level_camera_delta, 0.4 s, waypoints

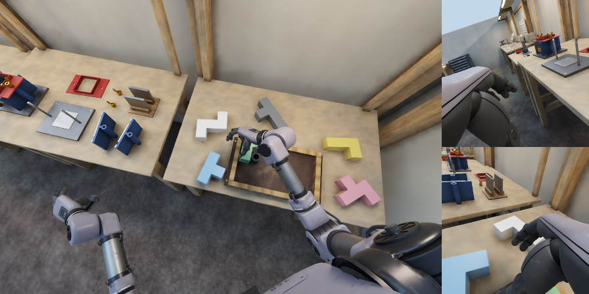R 61 742 291, -41 88 -23, -49 0 87, 73, tips 15 3 125, 24 90 126, 5 91 125, -11 40 66, -27 37 59. L -548 755 90, -21 89 40, 92 32 -22, 96, tips 15 12 123, 26 -105 124, 5 -106 125, -16 -106 122, -40 -102 103. Base. Camera 877, 0 93 36, 100 0 0

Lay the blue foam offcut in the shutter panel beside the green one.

R428512484490449511499t500501500i500500500m500500500r500500500l500500500 L500500500 B500500500
